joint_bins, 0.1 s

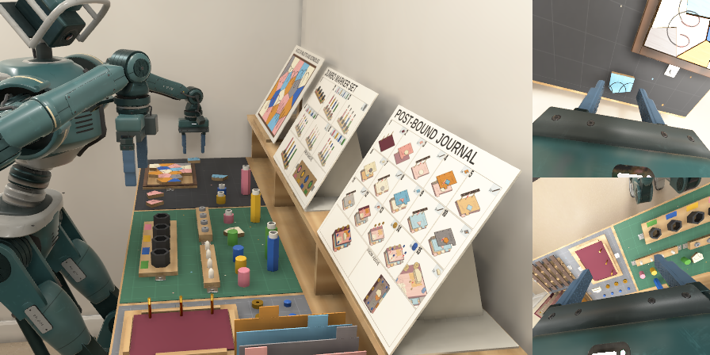R joints 113 81 -85 127 -71 109 -131, 311 -332 290, 1 0 -100, 0 100 0, 110. L joints 98 89 -121 64 -79 70 -105, 314 684 49, -1 0 -100, -98 -20 1, 57. Torso joints 391. Base. Camera 550 -1457 652, 2 95 -31, 100 -1 2

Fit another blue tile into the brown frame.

128 128 128 128 128 128 128 255 124 125 126 125 133 123 126 133 128 128 128 128
